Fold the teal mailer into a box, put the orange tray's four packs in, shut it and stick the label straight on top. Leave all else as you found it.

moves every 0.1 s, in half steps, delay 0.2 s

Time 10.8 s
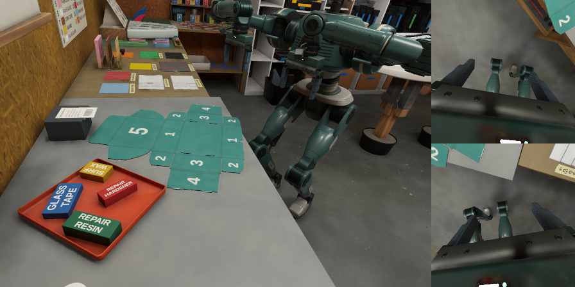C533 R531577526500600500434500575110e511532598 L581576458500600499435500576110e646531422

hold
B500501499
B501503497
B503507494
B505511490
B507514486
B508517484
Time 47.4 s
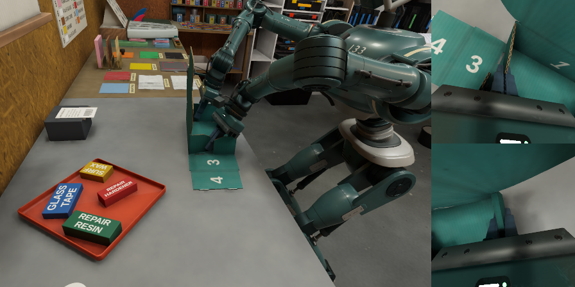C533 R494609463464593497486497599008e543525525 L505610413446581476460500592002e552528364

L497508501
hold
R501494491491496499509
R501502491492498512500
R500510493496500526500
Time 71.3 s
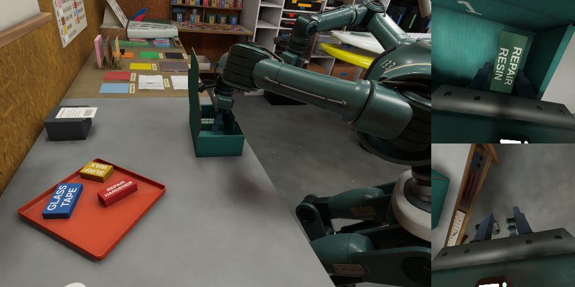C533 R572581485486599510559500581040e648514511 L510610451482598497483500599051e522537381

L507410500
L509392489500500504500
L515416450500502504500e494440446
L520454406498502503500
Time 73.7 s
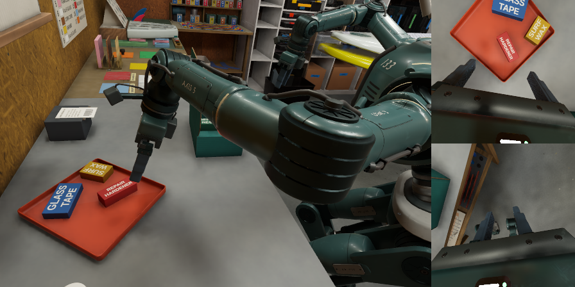C533 R572581485486599510559500581040e648514511 L465586359466594496488500599107e531533301

L379536482
L391552485498500506500
L418552488
L446538492500502504500
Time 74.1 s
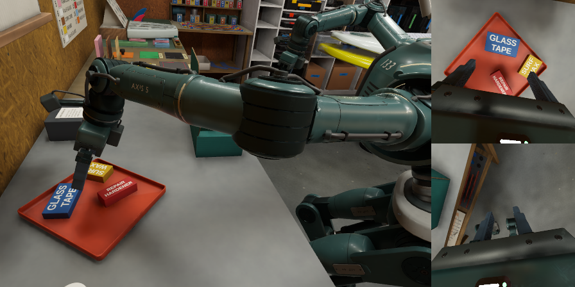C533 R572581485486598510559500581040e648514511 L438591355463593496489500599107e523532316

L472520496
hold
hold
hold
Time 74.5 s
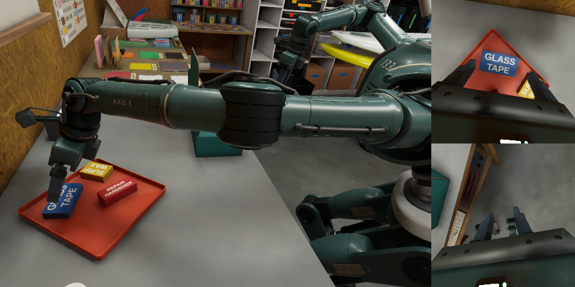C533 R572581485486599510559500581040e648514511 L428598354461592496490500599107e518537327

L499516494500498500500
L496532491
L495542490
L495542492500498500500
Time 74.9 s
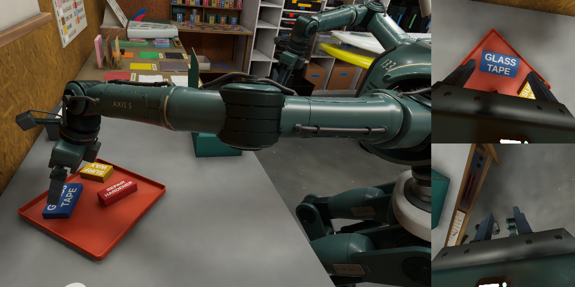C533 R572581485486599510559501581040e648514511 L428600353461592495489500599107e518538327

L498540496
L501532498500500500482e497510508
L502518501e498498506
L501506503e498500503
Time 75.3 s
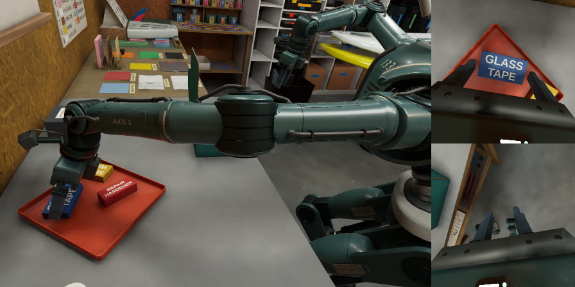C533 R572581485486599510559501581040e648514511 L427608352461592495488500599107e517542329

hold
hold
hold
hold
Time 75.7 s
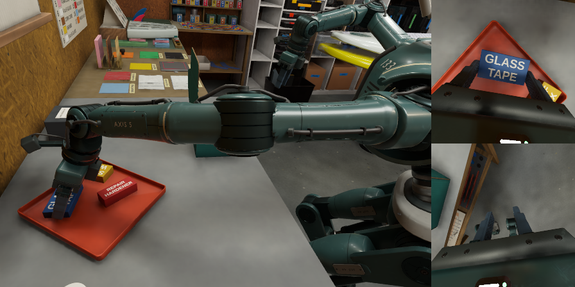C533 R572581485486599510559501581040e648514511 L427610352461592495488500599091e517542329

L500500500
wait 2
L502480501500500500497
L508456503
L517434504
L526424504
L553428510
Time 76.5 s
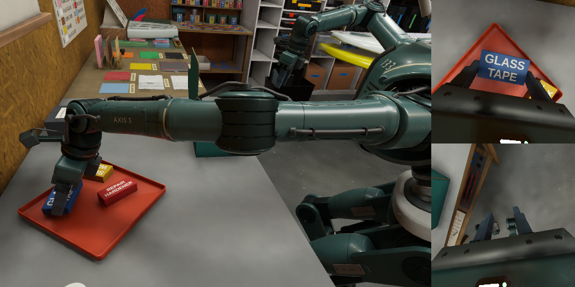C533 R572581485486599510559500581040e648514511 L428606352461592495488500599091e518540328

L581440514500498500500e535466427
L604456516e539480423
L614470518500498500500e542494427
L620484517
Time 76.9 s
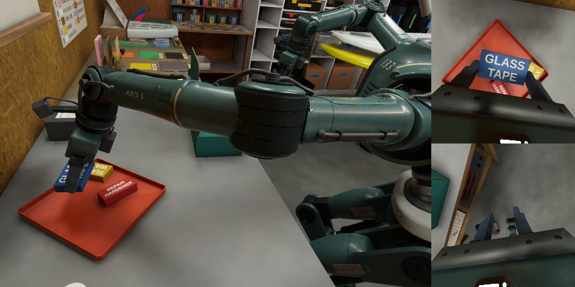C533 R572581485486599510559501581040e648514511 L439591354461592495488500599091e523533316

L621492518
L623496519501498498500
L622496521
L622496521
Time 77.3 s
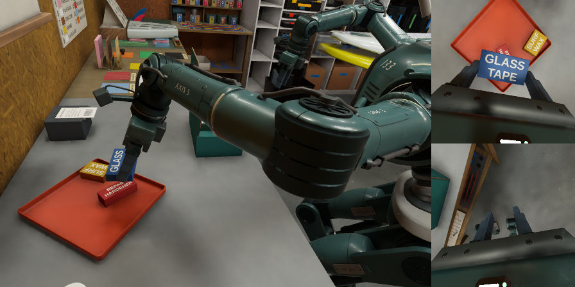C533 R572581485486599510559501581040e648514511 L465586358460592495487500599091e531534301

L622498521
L621498525499498497500
L618498535
L610500554499498497500e470462540
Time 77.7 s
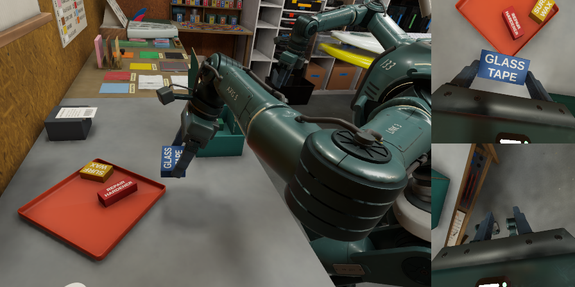C533 R572581485486599510559501581040e648514511 L491585363460592495486500599091e537538294

L597502571e452440571
L575502591
L551506606
L516508617501498498500
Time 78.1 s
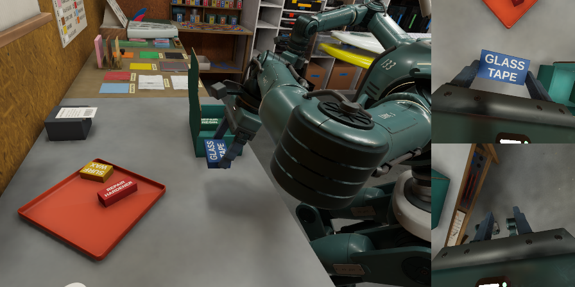C533 R572581485486599510559500581040e648514511 L514585374461592494485500599091e531531302

L486508622501498498500
L470508621e477478625
L466508621e487486620
L465508618501500498500e495498613
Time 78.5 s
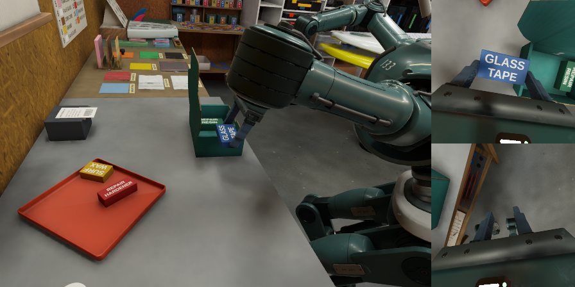C533 R572581485486599510559500581040e648514511 L519586397461592493483500599091e521521330

L467508612501498498500e501506603
L473506587
L482506558
L491504530
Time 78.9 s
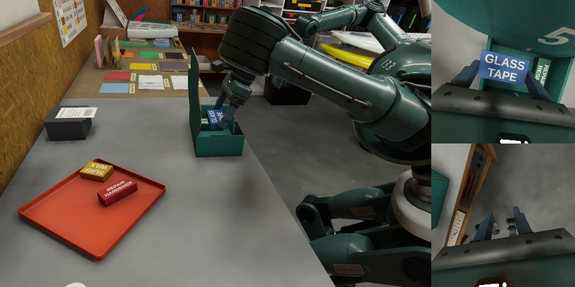C533 R572581485486599510559500581040e648514511 L511587422462592493482500598091e519519354

hold
hold
hold
L500516500
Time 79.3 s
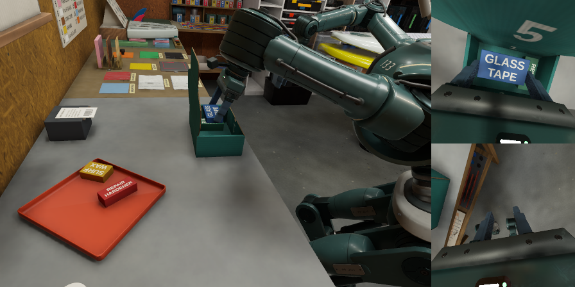C533 R572581485486599510559500581040e648514511 L509587430462592493482500598091e520520361

L501536498
L502560497
L502572497
L502568497e495528511
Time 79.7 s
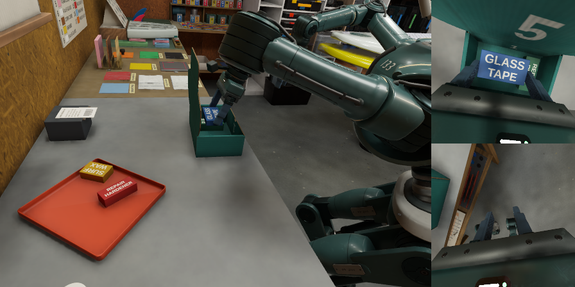C533 R572581485486599510559501581040e648514511 L509591430462592493482500598091e519522362

L502554497e498518511
L501538498
L501528498
L500522500
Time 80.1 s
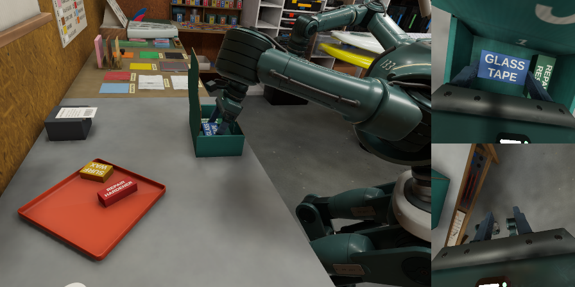C533 R572581485486599510559501581040e648514511 L509605429461592493482500598091e518528364

L502520501
L502512501
hold
hold
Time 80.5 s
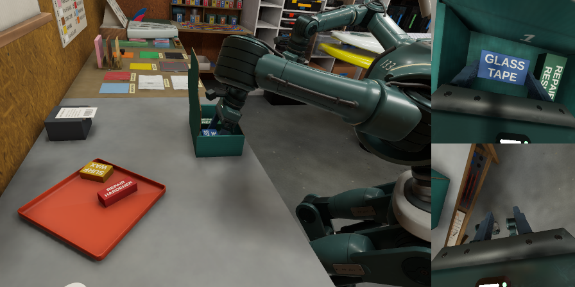C533 R572581485486599510559501581040e648514511 L509610429462592493482500598091e518531365

L500496500500500500510
L500486500500498500500
L504462500503496499500
L511436502502492497500
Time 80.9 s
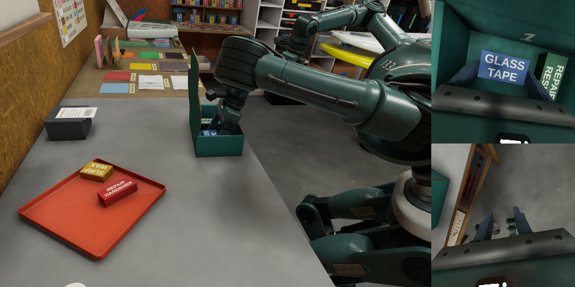C533 R572581485486599510559501581040e648514511 L509610429461592493482501598099e518531365

L516408501502488497500e508454488
L520394494502486497500e511444483
L526418452502484497500
L528456408502482494500
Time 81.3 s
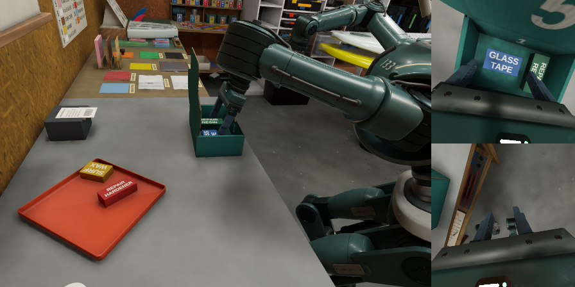C533 R572581485486599510559501581040e648514511 L512594429464593492476499597101e519525363

L526482384502484494500
L526492377502484494500
L525498376500484496500e513508380
L520498375500484496500e523514375
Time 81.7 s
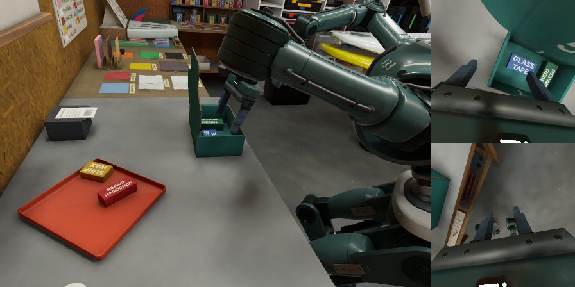C533 R572581485486599510559501581040e648514511 L518585410468594490464498593101e519519346

L503498376502484494500e533532369
L478500382502482494500e542546370
L446502395500482496500e547550390
L418502410500484496497
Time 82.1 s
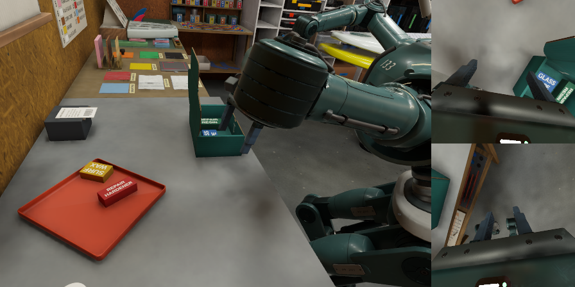C533 R572581485486599510559501581040e648514511 L520584383473596489453497588101e523523319

L397502434500484496500
L384502455502484494497
L376502475500484496500
L373504488502484497497
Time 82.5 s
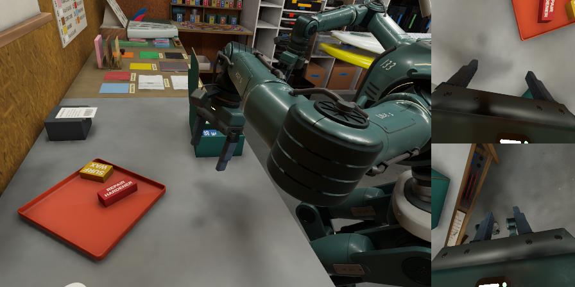C533 R572581485486599510559501581040e648514511 L502584366479597488443498582095e532533301

L371508494502484497500e468478553
L373516495502484497497
L383534494501486498500
L397554494501488498497
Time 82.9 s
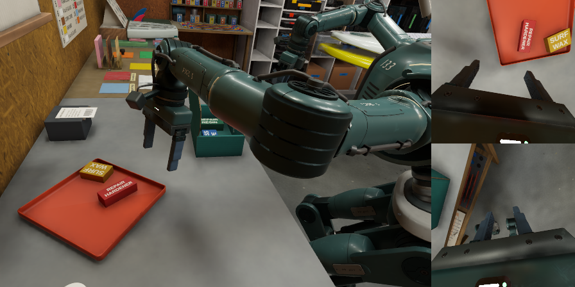C533 R572581485486599510559500581040e648514511 L475585363485598487433499574089e528531307

L422552495501490498500
L447538497500492500497
L472520499
L490508501499500502497
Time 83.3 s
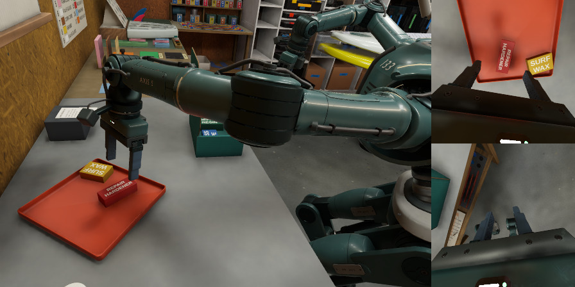C533 R572581485486599510559500581040e648514511 L456594362489599487427500568083e521532321

hold
L500500500500500500497
hold
L501500498500500500497
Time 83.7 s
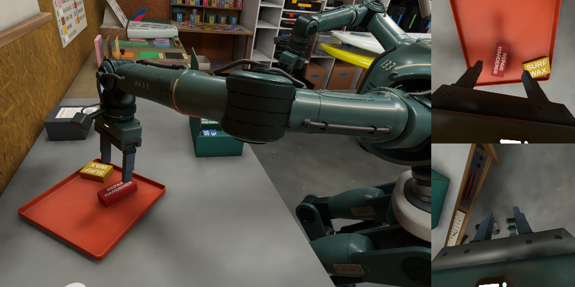C533 R572581485486599510559501581040e648514511 L454596363488598487426500567077e519533325

hold
L500500500500500500497
hold
L500500500500500500497
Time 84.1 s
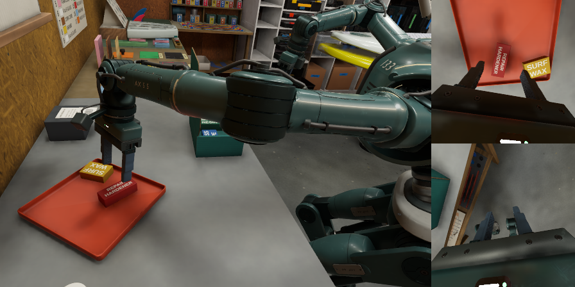C533 R572581485486599510559501581040e648514511 L454596362488598487426500567071e519533324

hold
L500500500500500500497
hold
L500500500500500500497
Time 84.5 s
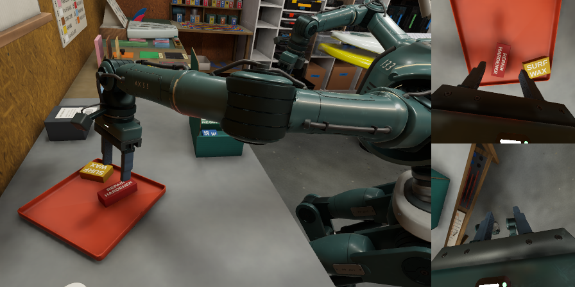C533 R572581485486599510559501581040e648514511 L454596362488598487426500567065e519533324

hold
L500500500500500500497
hold
L500500500500500500497
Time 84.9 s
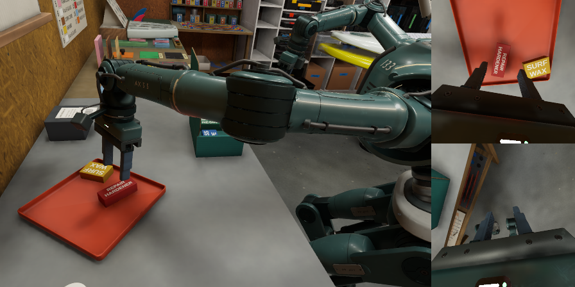C533 R572581485486599510559501581040e648514511 L454596362488598487426500567059e519533324

hold
L500502500500500500497
L499516497
L500534493500498500500
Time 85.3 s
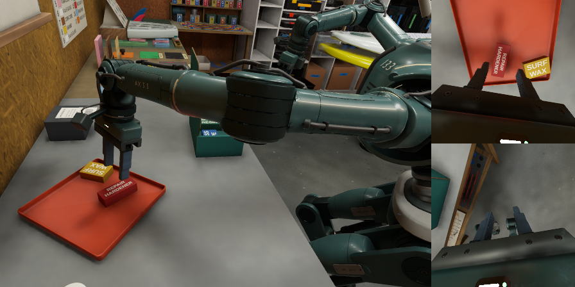C533 R572581485486599510559501581040e648514511 L454596362488598487426500567053e519533324

L499544490
L500548493e499510502
L502546497
L502540501
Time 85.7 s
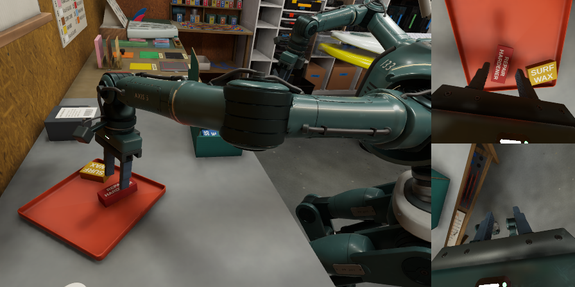C533 R572581485486599510559501581040e648514511 L454603361488598487425500567053e519535324

L500526500
hold
hold
L500498500503498499477
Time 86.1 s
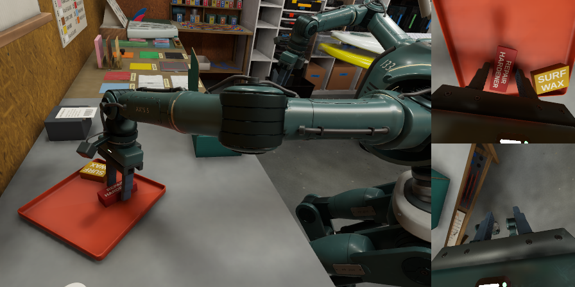C533 R572581485486599510559501581040e648514511 L454610361488598487426500567053e519538325

hold
L500500500500500500500
L500500500
hold
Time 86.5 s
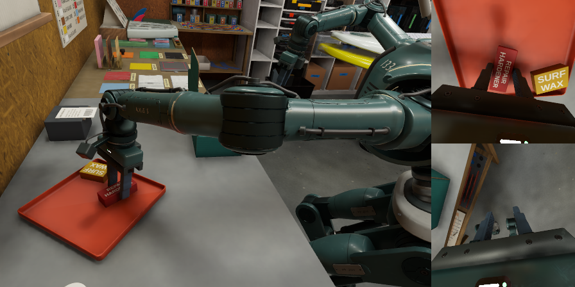C533 R572581485486599510559501581040e648514511 L454610361489599488425499566037e519538325

hold
L500500500500500500497
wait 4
L504478500
L509454501
L518432502
L531422503
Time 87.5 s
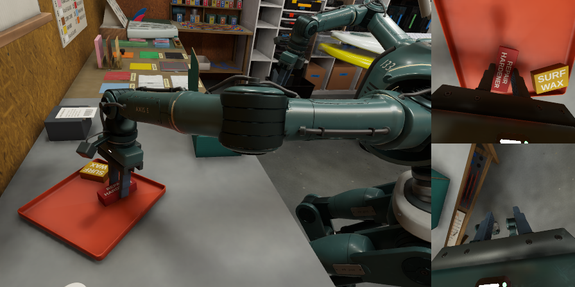C533 R572581485486599510559500581040e648514511 L454609361489599488425500566033e519537324

L562426504500506500500
L591440506500514500500e535478434
L612458507500516500500
L622472509498516499500
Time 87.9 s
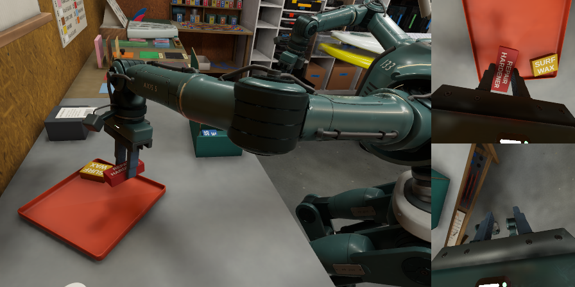C533 R572581485486599510559501581040e648514511 L462593362488599488426499568033e523532316

L627482510498518499500
L627488512501518498500
L625492523501516498500
L622496540499518497500
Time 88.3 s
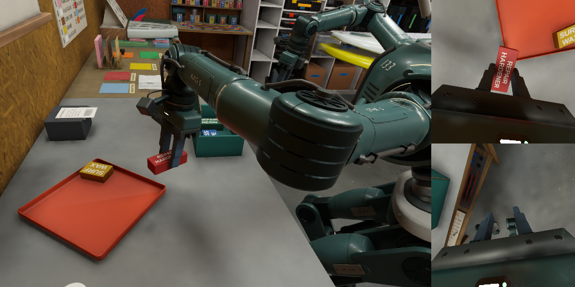C533 R572581485486599510559501581040e648514511 L488586363486598489436499577033e530533303

L609498563499518497500e481474530
L593500585499518497500e463452566
L560502607499518497500
L530506621499518497500
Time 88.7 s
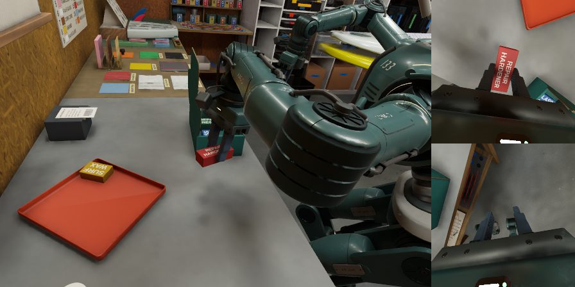C533 R572580485486599510559500581040e648514511 L513585372484598491446499584033e531532302

L499506628501518498500
L479506629501518498500
L469506630502518497500e479488622
L468506629501518498500e490490619
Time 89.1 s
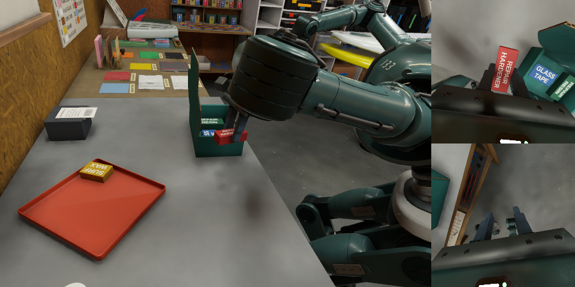C533 R572581485486599510559500581040e648514511 L520585396483598492458500591033e521522326

L468506629503518499500
L468508629503518499500
L469508627503516499500
L471508619500516500500
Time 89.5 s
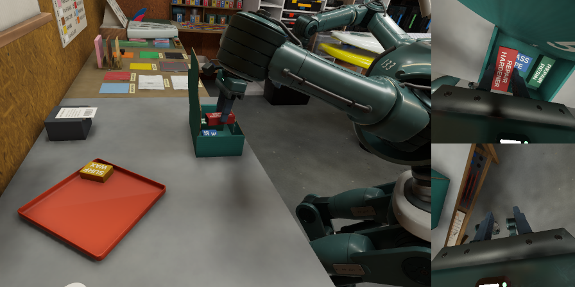C533 R572581485486599510559500581040e648514511 L513586423483598494470500595033e518521352

L479506593500512500500
L485504564502508501500
L491502532
L497502512
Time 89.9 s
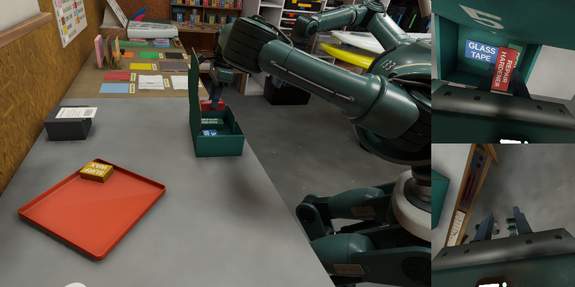C533 R572581485486599510559500581040e648514511 L507587447483599496480501598033e522525374

hold
hold
L499518502e501502503
L499538502e499512502
